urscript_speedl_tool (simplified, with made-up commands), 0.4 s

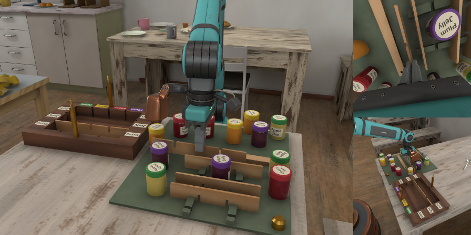R 56 411 720, 0 100 0, -32 0 -95, 3. Camera 467, 0 42 91, 100 1 0

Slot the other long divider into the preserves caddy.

speedl(in_tool([-0.036, -0.010, -0.133, 0.02, -0.01, 0.00]), a=5)
rq_move(254)
